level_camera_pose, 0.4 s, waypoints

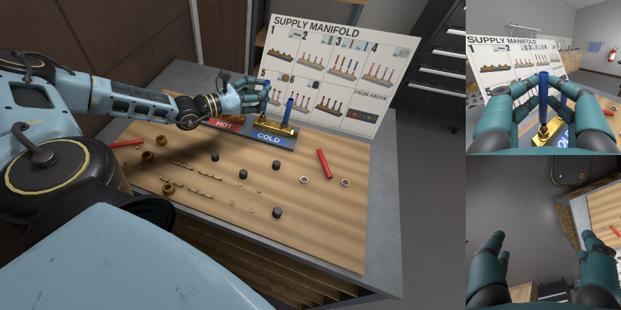R 504 201 -11, 0 100 0, -72 0 69, 112, tips 19 -66 131, 19 66 131, -19 66 131, -19 -66 131. L 84 388 513, 92 0 39, 39 0 -92, 9, tips 19 13 130, 19 -13 130, -19 -13 131, -19 13 130. Base. Head 44 53. Camera 561, 0 80 60, 100 0 0
R626550247500600500428500569112t500500500i500500500m500500500r500500500 L521597378592500539539500408009t500500500i500500500m500500500r500500500 B500500500 E500500

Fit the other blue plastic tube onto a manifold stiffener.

L521598378592500540540499408000t500491497i500517493m500519491r500483492
